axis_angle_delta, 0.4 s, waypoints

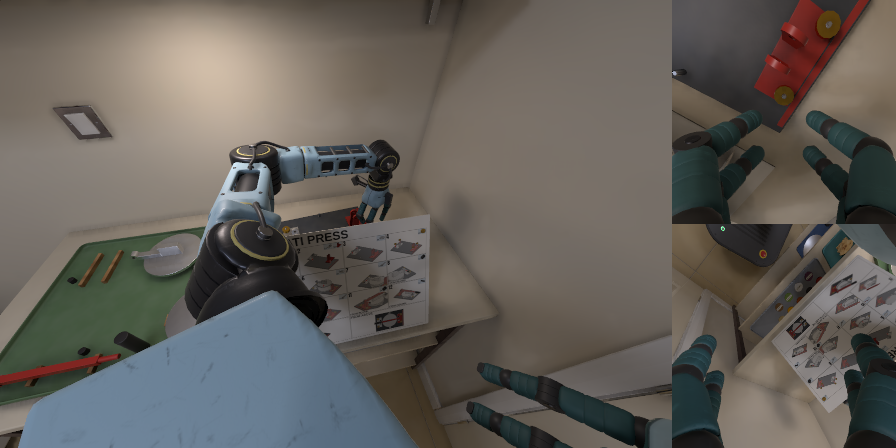R 263 -26 1157, 1 39 -92, -48 81 34, 112, tips 19 -66 131, 19 66 131, -19 66 131, -19 -66 131. L 454 460 930, 1 1 -100, 95 30 1, 37, tips 18 26 131, 19 -26 131, -19 -26 131, -19 26 132. Base. Head 60 46. Camera 93 71 1439, 35 60 -72, 87 -50 0

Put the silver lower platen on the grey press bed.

right position: 0.0 0.0 0.0; thumb: 0.0 0.0 0.0; index: 0.0 0.0 0.0; middle: 0.0 0.0 0.0; ring: 0.0 0.0 0.0
left position: -1.4 -3.0 -1.3; rotation: -0.65 0.28 -0.71 23.3; gripper: 3.7; thumb: 0.0 0.0 0.0; index: 0.0 0.0 0.1; middle: 0.0 0.0 0.0; ring: 0.0 0.0 0.0
base: 0.0 0.0 0.0
